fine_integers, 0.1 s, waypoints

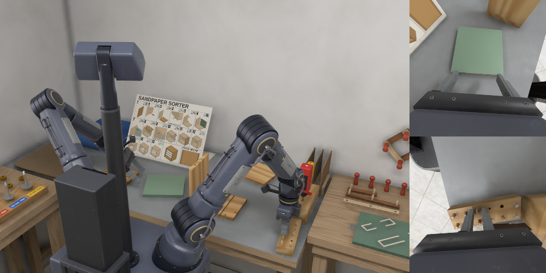R 348 -422 50, 0 0 -100, 100 0 0, 18. L 428 245 62, 25 -56 -79, -91 -41 0, 90. Base. Camera -900 -705 1019, 81 39 -43, 43 -90 0
34764,-42223,5037,-22235,-22175,-8,1822,42797,24507,6233,22437,-14571,7688,8979,0,0,0

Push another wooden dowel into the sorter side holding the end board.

34851,-42244,4614,-22278,-22178,-30,22,42826,24564,6197,22399,-14660,7744,8979,11,-32,0
